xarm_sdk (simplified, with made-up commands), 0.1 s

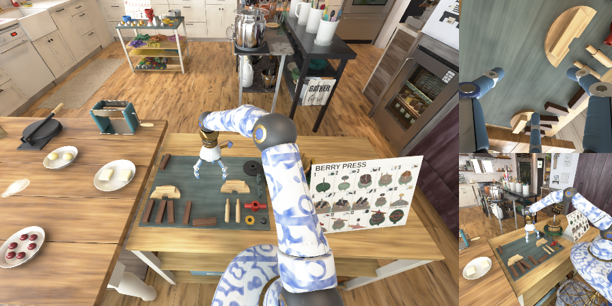R 544 242 105, -12 1 -99, -99 1 12, 113, tips 0 -65 147, 56 32 147, -56 32 147. Base. Camera 19 153 795, 68 1 -74, 2 -100 0
arm.set_servo_cartesian([544.4, 241.6, 105.2, 172.9, 0.3, -90.7])
arm.set_gripper_position(676)
arm.move_thumb(0.0, -64.6, 146.8)
arm.move_index(55.8, 32.2, 146.5)
arm.move_middle(-55.9, 32.1, 146.7)
base.move(0.0, 0.0, 0.0)

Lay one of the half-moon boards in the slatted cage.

arm.set_servo_cartesian([544.5, 241.5, 105.3, 172.9, 0.3, -90.7])
arm.set_gripper_position(675)
arm.move_thumb(0.0, -64.7, 146.8)
arm.move_index(55.9, 32.2, 146.4)
arm.move_middle(-55.9, 32.0, 146.8)
base.move(0.0, -5.0, 0.0)
